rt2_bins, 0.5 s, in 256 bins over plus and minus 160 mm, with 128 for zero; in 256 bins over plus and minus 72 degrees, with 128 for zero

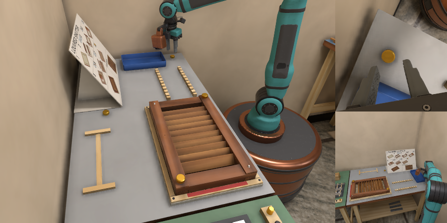R 564 -263 59, -10 -8 -99, -69 72 1, 38. Camera 794 966 607, -13 -77 -62, -99 16 2

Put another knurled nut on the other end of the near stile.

0 127 125 127 128 127 129 165
